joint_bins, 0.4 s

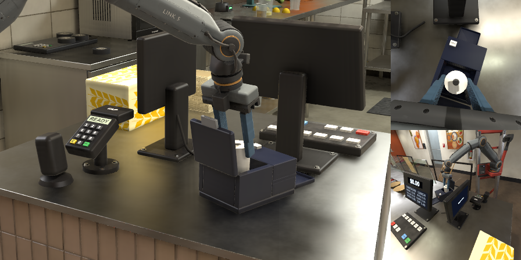R joints 79 44 74 9 48 -30, 211 -758 131, 16 -21 -96, -82 -58 -1, 59. Torso joints 668. Camera -1163 -272 625, 92 -26 -30, -26 -96 1

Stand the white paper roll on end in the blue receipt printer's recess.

128 138 133 131 113 124 104 128
